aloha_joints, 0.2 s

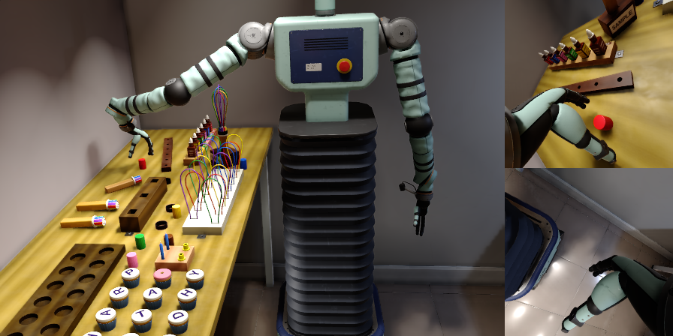R joints -11 13 0 45 34 -51 17, 55 -335 555, -67 24 -70, 64 -27 -71, 81, tips 13 -10 103, 18 89 104, 3 90 105. L joints -30 54 37 54 120 -96 -73, 58 700 879, -16 11 -98, -81 55 20, 81, tips 13 10 103, 20 -88 104, 5 -87 105. Torso joints 370. Base. Camera -1852 30 1588, 92 12 -37, 10 -99 -6
[-0.526, 0.950, 0.651, 0.935, 2.097, -1.668, -1.270, 1.00, 0.013, 0.010, 0.103, 0.020, -0.088, 0.104, 0.005, -0.087, 0.105, -0.195, 0.222, -0.004, 0.788, 0.600, -0.889, 0.297, 1.00, 0.013, -0.010, 0.103, 0.018, 0.089, 0.104, 0.003, 0.090, 0.105, 0.370, 0.000, 0.000, 0.000]

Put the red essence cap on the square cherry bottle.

[-0.525, 0.951, 0.651, 0.935, 2.097, -1.668, -1.270, 1.00, 0.013, 0.010, 0.103, 0.020, -0.089, 0.104, 0.006, -0.089, 0.105, -0.195, 0.222, -0.004, 0.788, 0.600, -0.889, 0.297, 1.00, 0.013, -0.010, 0.103, 0.018, 0.089, 0.104, 0.003, 0.090, 0.105, 0.370, 0.000, 0.000, 0.000]
